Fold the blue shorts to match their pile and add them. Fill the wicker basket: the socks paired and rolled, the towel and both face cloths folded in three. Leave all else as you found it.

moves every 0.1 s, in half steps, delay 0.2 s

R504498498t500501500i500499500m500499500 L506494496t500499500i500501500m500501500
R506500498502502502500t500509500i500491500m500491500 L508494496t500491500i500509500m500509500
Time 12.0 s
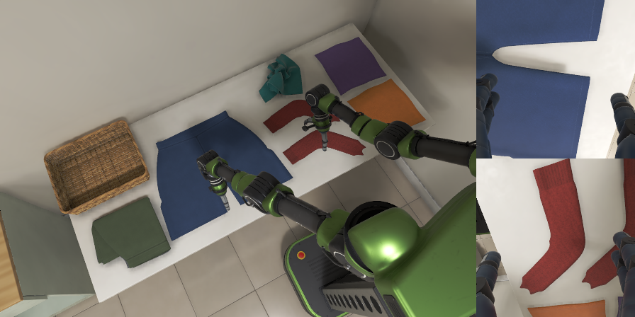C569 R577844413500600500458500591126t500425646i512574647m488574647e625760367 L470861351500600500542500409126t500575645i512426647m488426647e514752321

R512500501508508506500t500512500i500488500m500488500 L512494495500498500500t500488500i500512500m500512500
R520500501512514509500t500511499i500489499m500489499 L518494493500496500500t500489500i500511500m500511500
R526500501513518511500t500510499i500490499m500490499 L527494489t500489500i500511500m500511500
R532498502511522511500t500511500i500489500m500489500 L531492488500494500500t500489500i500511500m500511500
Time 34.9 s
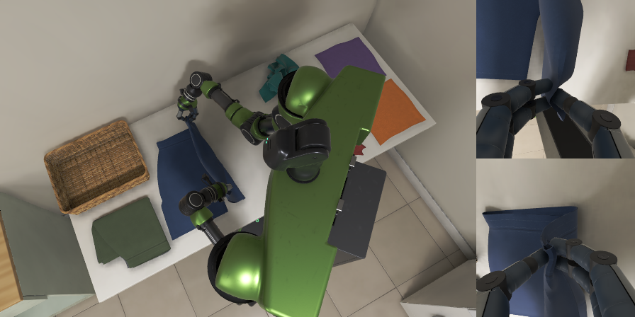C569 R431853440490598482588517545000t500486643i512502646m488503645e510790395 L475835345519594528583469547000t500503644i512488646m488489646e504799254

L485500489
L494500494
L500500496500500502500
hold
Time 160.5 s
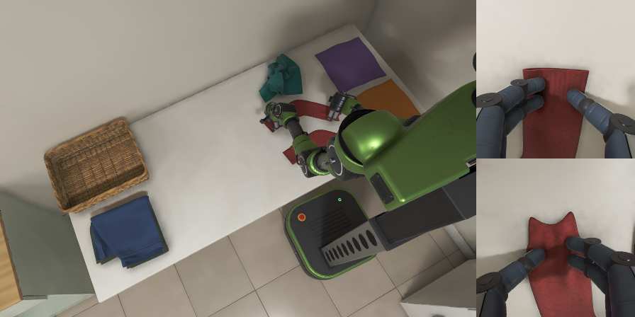C569 R609882460500600501463501407024t500479645i512520646m488520646e658790388 L532882448500600500441500581025t500522646i512480647m488479647e562787359

Rt500504501i500497501m500497501 Lt500495500i500505500m500505500
Rt500504501i500497501m500497501 Lt500495500i500505500m500505500
Rt500504500i500496500m500496500 Lt500495500i500504500m500505500
Rt500505500i500495500m500495500 Lt500495500i500504500m500504500
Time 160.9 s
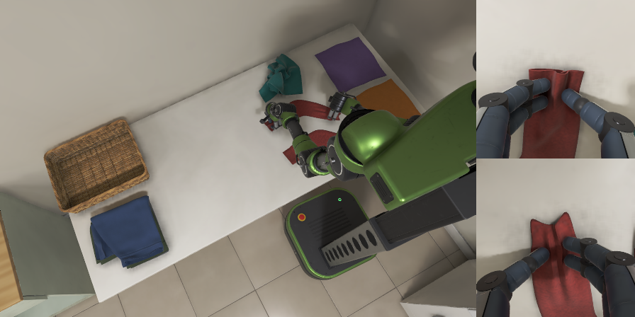C569 R609882460500600501463501407015t500484646i512516646m488517646e658790388 L532882448500600501441499581012t500515645i512486646m488485646e562787359

Rt500505500i500495500m500495500 Lt500496500i500504500m500504500
Rt500505500 Lt500496500i500504500m500504500
Rt500505500i500496500m500496500 Lt500496500i500504500m500504500
Rt500505500i500496500m500496500 Lt500496500i500504500m500504500
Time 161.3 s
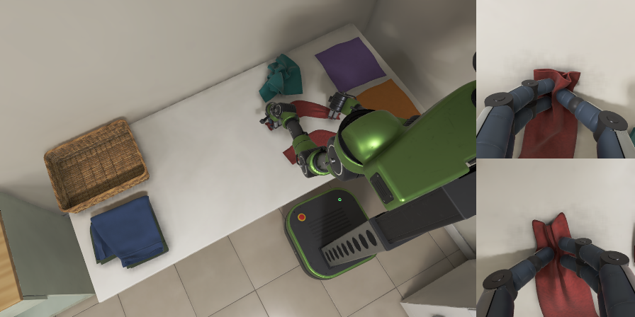C569 R609882460500600501463501407004t500490645i512511646m488511646e658790388 L532882448500600501441499581002t500509645i512491646m488490646e562787359

Rt500503500i500496500m500495500 Lt500501500i500505500m500504500
Rt500499500i500495500m500495500 Lt500501500i500505500m500505500
Ri500495500m500494500 Li500506500m500505500
Ri500494500m500494500 Li500506500m500505500
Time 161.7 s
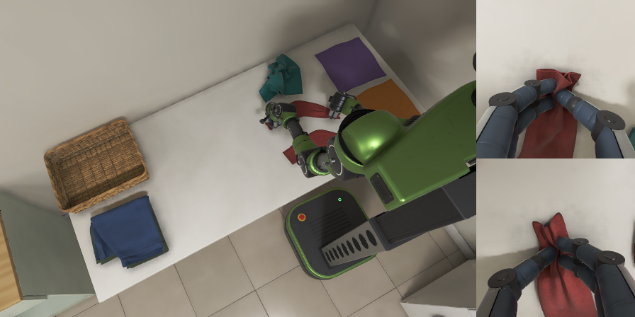C569 R609882460500600501463501407000t500493646i512509647m488509647e658790388 L532882448500600501441499581000t500509646i512493647m488493647e562787359

R504508498i500494499m500499499 Lt500498499i500502499m500501499
Rt500502499i500498499m500498499 Lt500485493i500511494m500511495
Rt500515493i500489495m500488495 Lt500473485i500519489m500519489
Rt500525486i500481490m500479490 Lt500467479i500525485m500525486
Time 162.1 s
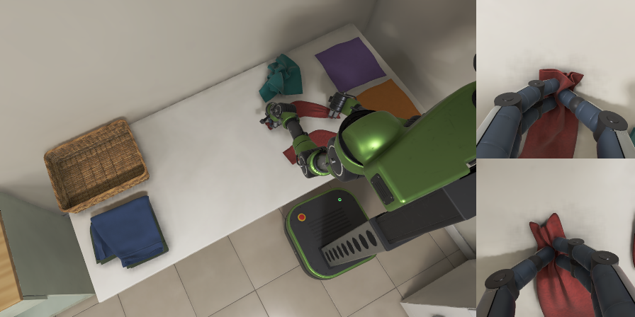C569 R609882460500600501463501407000t500490646i512505647m488507647e658790388 L532882447500600501441499581000t500511646i512496647m488495647e562787359

Rt500531479i500475485m500474485
Rt500530480i500476486 Lt500469480
hold
Rt500528482 Lm500522487
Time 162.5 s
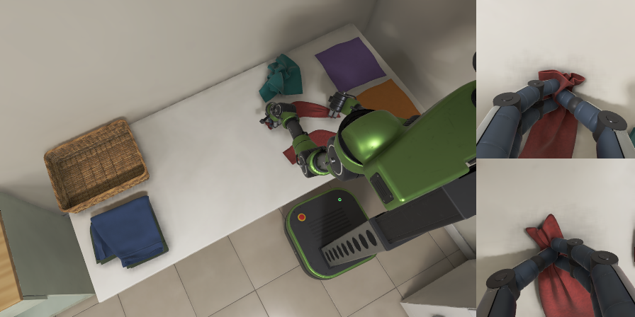C569 R609882460500600501463500407000t500494644i512503646m488505646e658790388 L532882448500600501441499581000t500509645i512496646m488498646e562787359

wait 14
R504498494 L502498494
R506488492 L503490490
R507474488 L505476488
R507460484m500476486 L507464486
R509452478t500527482 L509454480
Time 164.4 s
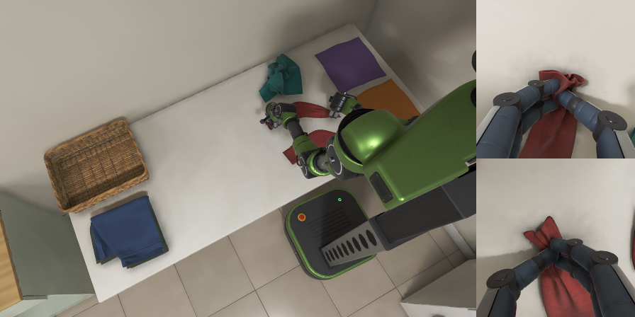C569 R610881459500600500463500407000t500495644i512503646m488505646e659790387 L532881447500600500441500581000t500509645i512497646m488498646e562787358

R512448473 L511450477
R514448469 L514450473
R516452467500502500500 L516452473
R518454463 L516454469500502500500
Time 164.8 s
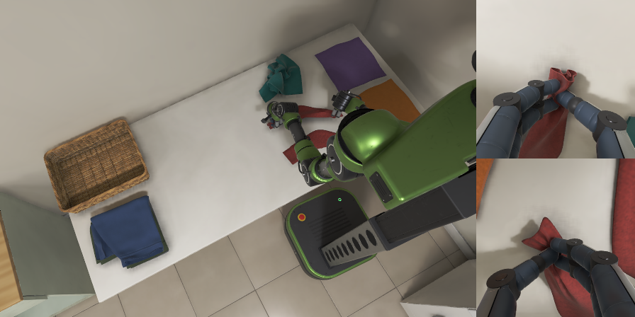C569 R611873456500600501463501407000t500495644i512503646m488504646e663791382 L534873444500600500441500581000t500509645i512497646m488498646e564789351

R520454459 L518454465
R523456453 L520456461500502500500
R527462451498502500500 L522458457500502500500
R529474450 L525468455
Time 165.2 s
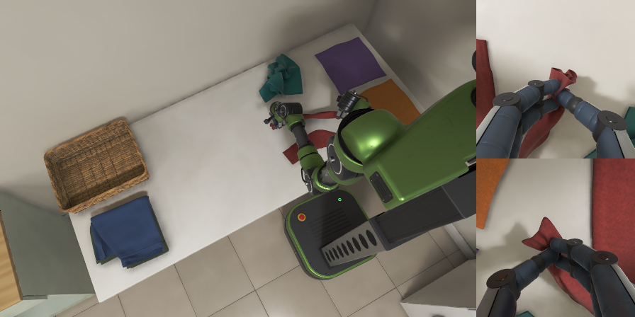C569 R614864449500600501462501408000t500495644i512503646m488504646e669791376 L536865438500600500442500581000t500509645i512497646m488498646e567791343

R529484450 L527478455500502500500
R531492450500502498500 L529490456
R533496452 L530496456498502500500
R535498454500504500500 L530498458
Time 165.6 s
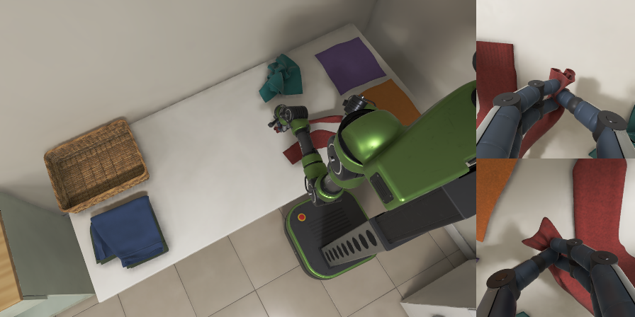C569 R619860440500600500461500408000t500495644i512503646m488504646e677791370 L541860431500600501443499582000t500509645i512497646m488498646e569791333

R532500458 L528498463500502500500
R528500467 L524500469
R519500475 L519500477500502500500
R513500485 L513500487
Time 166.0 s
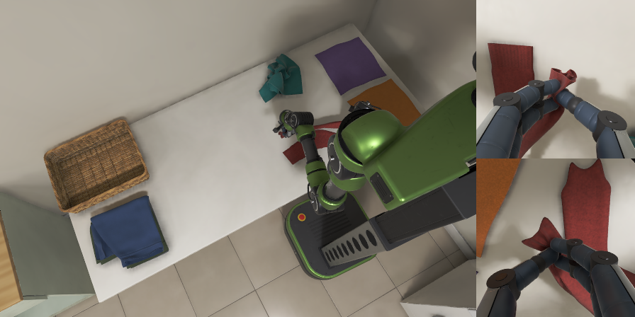C569 R625860433500600500459500409000t500495644i512503646m488504646e684790365 L546859424500600500444500583000t500509645i512497646m488498646e571791325

hold
hold
hold
hold
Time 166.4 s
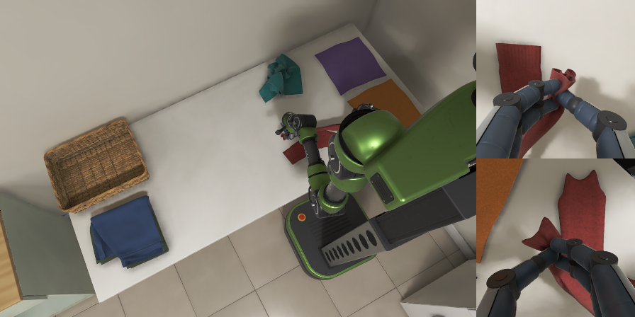C569 R627860430500600500459500409000t500495644i512503646m488504646e687789362 L548859422500600500444500583000t500509645i512497646m488498646e571791322

hold
hold
hold
hold
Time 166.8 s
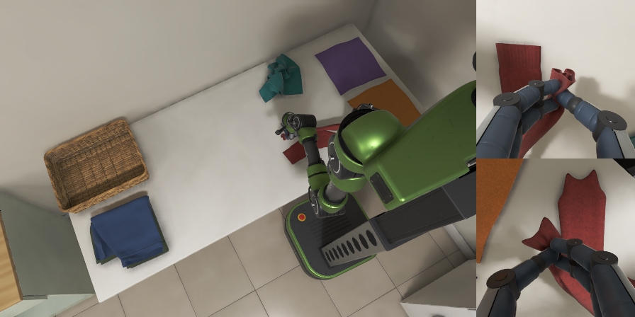C569 R627860430500600500459500409000t500495644i512503646m488504646e687789362 L548860422500600500444500583000t500509645i512497646m488498646e571791322

hold
hold
L500498498
hold
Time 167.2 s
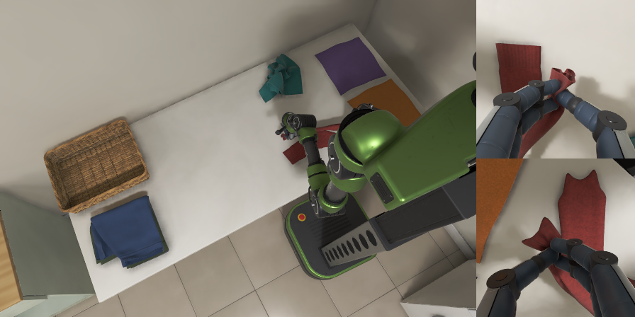C569 R627860430500600500459500409000t500495644i512503646m488504646e687789362 L548860422500600500444500583000t500509645i512497646m488498646e571791322

hold
hold
hold
hold
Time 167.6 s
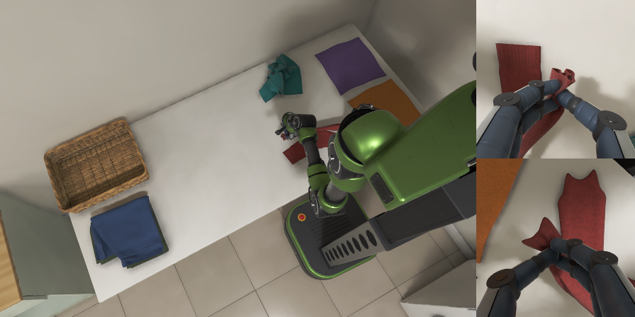C569 R627860430500600500459500409000t500495644i512503646m488504646e687789362 L548859422500600500444500583000t500509645i512497646m488498646e571791322

hold
hold
hold
hold
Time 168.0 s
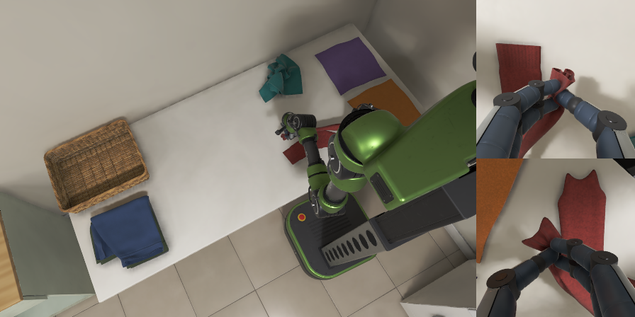C569 R627860430500600500459500409000t500495644i512503646m488504646e687789362 L548859422500600500444500583000t500508645i512497646m488498646e571791322

hold
hold
hold
hold
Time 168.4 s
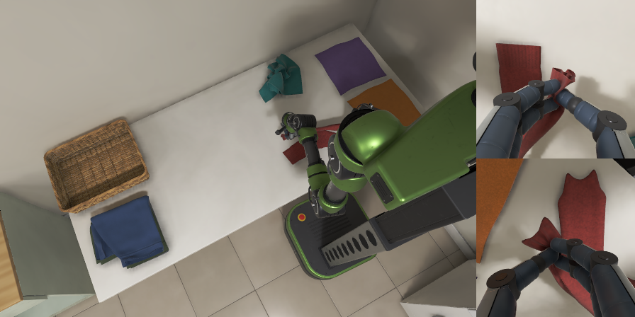C569 R627860430500600500459500409000t500495644i512503646m488504646e687789362 L548859422500600500444500583000t500508645i512497646m488498646e571791322

hold
hold
hold
hold
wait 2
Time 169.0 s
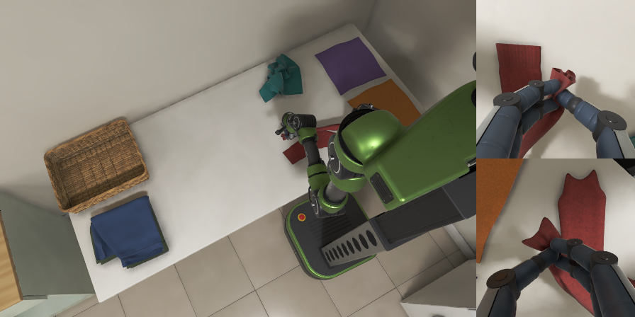C569 R627860430500600500459500409000t500495644i512503646m488504646e687789362 L548859422500600500444500583000t500508645i512497646m488498646e571791322

hold
hold
hold
hold
hold
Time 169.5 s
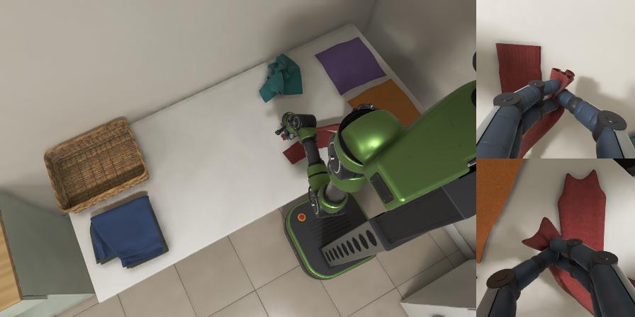C569 R627860430500600500459500409000t500495644i512503646m488504646e687789362 L548859422500600500444500583000t500508645i512497646m488498646e571791322

hold
hold
hold
hold
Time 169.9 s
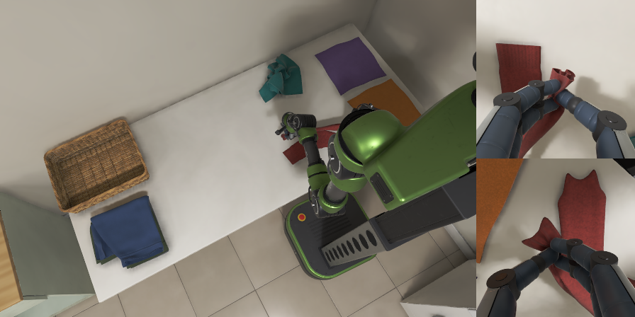C569 R627860430500600500459500409000t500495644i512503646m488504646e687789362 L548859422500600500444500583000t500508645i512497646m488498646e571791322

R502502494 L502502492
R505504488 L507504488
R509510478 L509510478
R512514473500502500500 L513514475
R514518469 L516518469500502500500
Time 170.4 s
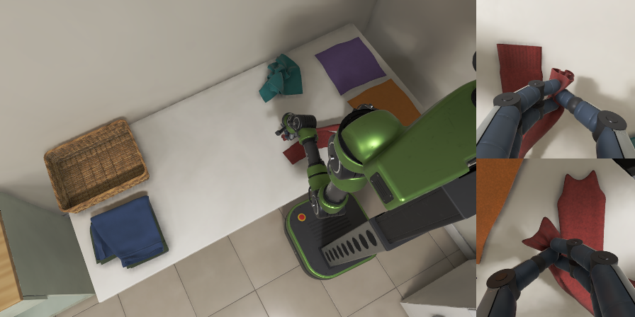C569 R627860430500600500459500409000t500495644i512503646m488504646e688789362 L548860421500600500444500583000t500508645i512497646m488498645e571791322

R514522467 L516522467
R514524467 L514524467
R514526469 L514526469
R512530469 L512530469
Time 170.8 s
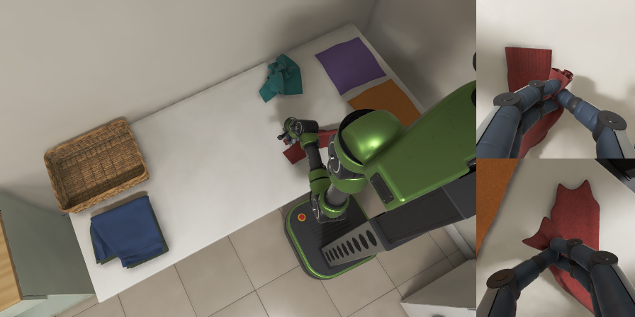C569 R629863425500600500458500409000t500495644i512503646m488504646e691788361 L550863416500600500445500583000t500508645i512497646m488498645e571791317

R510534470500502500500 L512532471502502500500
R508534472 L510536472
R507536474 L507536474
R507538476 L505538476
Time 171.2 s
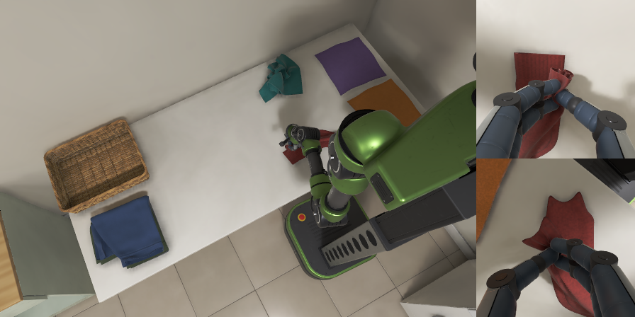C569 R631869419500600500458500409000t500495644i512503646m488504646e694787361 L553868411500600500445500584000t500508645i512497646m488498645e572790313

R507538478 L505538478
R505536480 L505538482
R505534484 L505534484
R503528488 L505526488
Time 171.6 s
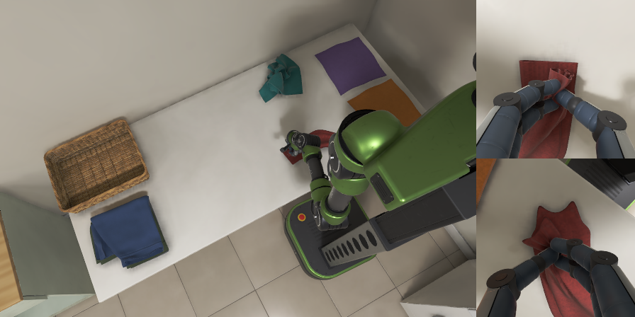C569 R632875415500600500458500409000t500495644i512503646m488504646e695787362 L554875407500600501446499584000t500508645i512497646m488498645e572789311

R502520492 L502520492
R500510496
L500506498
hold
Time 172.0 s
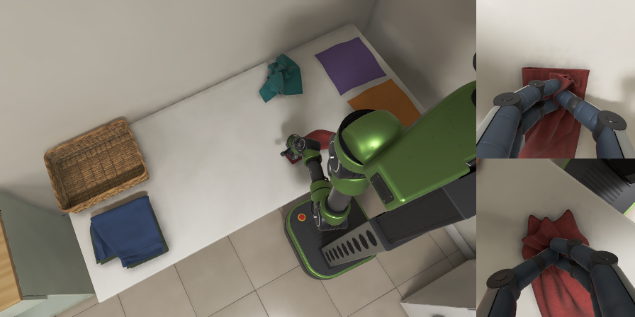C569 R633881413500600500458500409000t500495644i512503646m488504646e695787363 L554880404500600501446499584000t500508645i512497646m488498645e571789311

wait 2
Ri500478487
Rt500519488i500485491m500484491 Lt500477486i500516491m500514491
Rt500499498i500504498m500503498 Lt500498496i500496498m500495498
Rt500481501i500521500m500518500 Lt500516501i500479501m500482501
Rt500476502i500523501m500523501 Lt500521501i500476501m500475502
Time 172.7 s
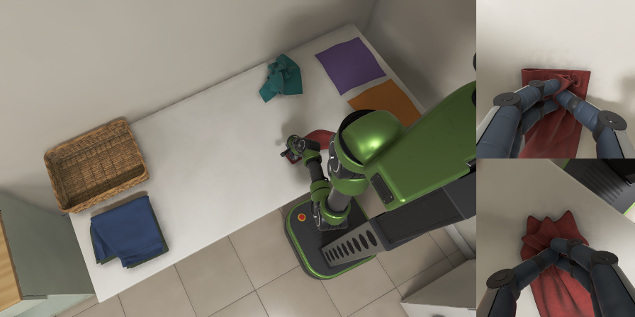C569 R633881413500600500458500409000t500495644i512503646m488505646e695788363 L554881404500600501446499584000t500508645i512497646m488498645e571789311

Rt500476502i500521501m500521501 Lt500520502i500478501m500476502
Rt500490501i500510501m500510501 Lt500509501i500490501m500488501
Rt500498500m500503500 Li500497500m500496500
Rt500499500
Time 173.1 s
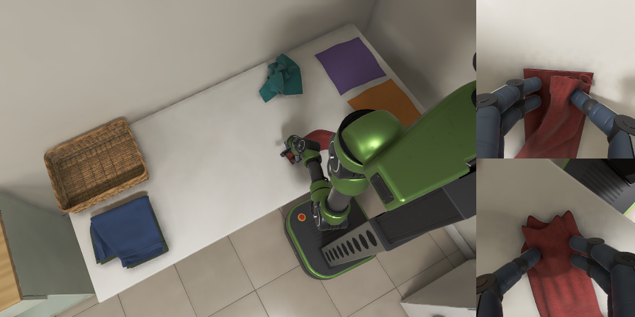C569 R633881413500600500458500409038t500471645i512526646m488526646e695788363 L554881404500600501446499584037t500528645i512473646m488473647e571790311

Rt500504499i500497499m500497499
Rt500508499i500493499m500494499
Rt500509498i500492498m500492498
Rt500506499i500495499m500494499
Ri500497500m500497500
Rt500500501i500499501
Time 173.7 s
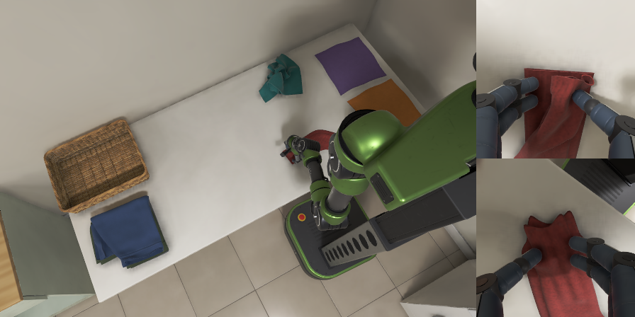C569 R633881413500600500458500409029t500477644i512522646m488523645e695788363 L554881404500600501446499584039t500529646i512472646m488472647e571790311

Rt500499501i500500501m500500501
Rt500498501
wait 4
R500492500m500501500 L500492498
R500482498t500499501 L500482498
R502474498 L500474498
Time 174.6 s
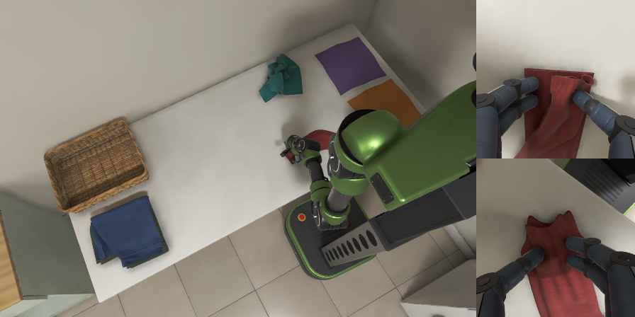C569 R633881413500600500458500409026t500477645i512520646m488520646e695788363 L554881404500600501446499584039t500529646i512472646m488472647e571790311

R500472498t500498501i500504501m500504501 L502472498
R500472498t500495500i500507501m500507501 L502470500
R500472500 L500470500
R502472500i500504500 L500472500
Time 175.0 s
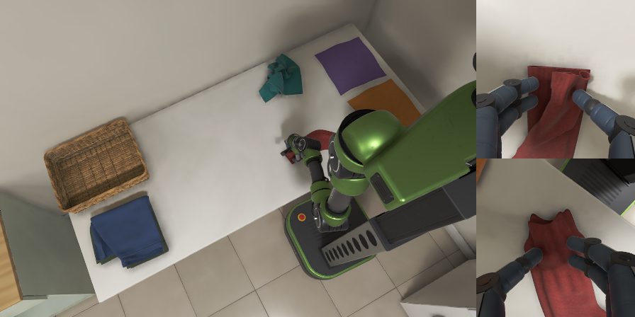C569 R633877413500600500458500409030t500476646i512522646m488523646e696787363 L554877404500600501446499584039t500529646i512472646m488472647e572789309

R500472500 L500472498
R500472498 L500472498
R500472498 L500472498
R500480498 L500480500
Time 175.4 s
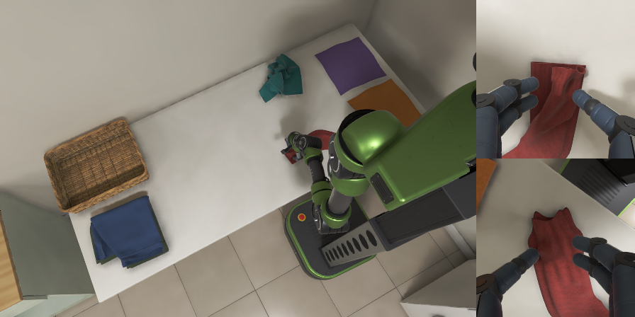C569 R633872413500600500458500409039t500472645i512527647m488527647e698786362 L554872404500600501446499584039t500529646i512472646m488472647e572789308

hold
L500496500
hold
hold
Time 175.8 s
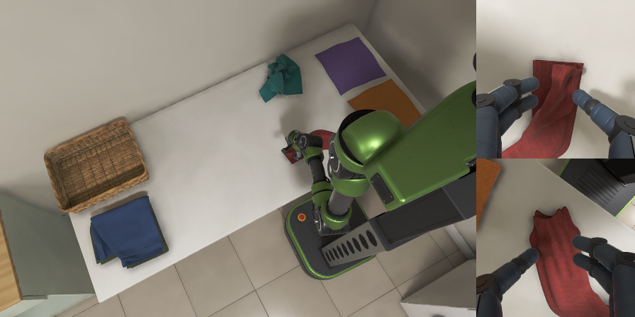C569 R633869413500600500458500409039t500472645i512527647m488527647e699786362 L554869404500600501446499584039t500529646i512472646m488472647e572788307

hold
R500498500 B500495500
B499486500
B497475500
B496465500
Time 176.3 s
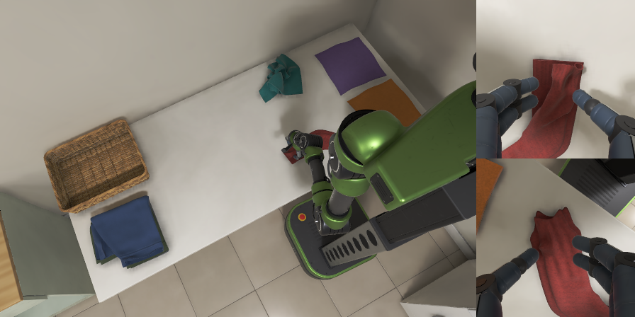C569 R633869413501600500458501409039t500472645i512527647m488527647e700786362 L555869405500600501446499584039t500529646i512472646m488472647e572788307

B495455501
B494448501
B493442500
B493439500
